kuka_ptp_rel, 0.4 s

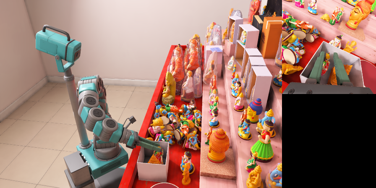R joints 116 0 1 26 63 25 67, 114 -504 103, 74 -49 -46, -44 -87 23, 26. Torso joints 202. Camera -332 -1190 851, 43 76 -50, 85 -53 -7

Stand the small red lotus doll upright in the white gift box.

PTP_REL {A1 5.04, A2 -0.26, A3 0.55, A4 -2.28, A5 -2.88, A6 3.03, A7 6.64}
GRIP(56.0)
